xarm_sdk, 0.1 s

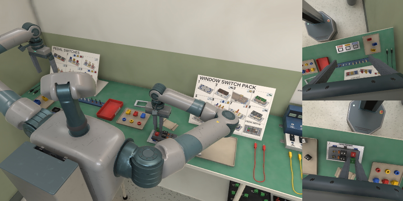R 482 -99 75, 0 0 -100, -6 100 0, 19. L 436 588 300, 0 0 -100, 0 100 0, 128. Base. Camera -295 -442 992, 69 34 -64, 42 -91 -3
right.set_servo_cartesian([482.4, -98.9, 75.3, -180.0, 0.2, -176.4])
right.set_gripper_position(126)
left.set_servo_cartesian([436.0, 587.9, 300.5, -179.9, -0.1, 180.0])
left.set_gripper_position(850)
base.move(0.0, 0.0, 0.0)

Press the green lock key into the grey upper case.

right.set_servo_cartesian([483.0, -99.0, 67.6, -180.0, 0.2, -176.4])
right.set_gripper_position(65)
left.set_servo_cartesian([436.0, 587.9, 300.4, -180.0, 0.0, 180.0])
base.move(0.1, 0.0, 0.0)
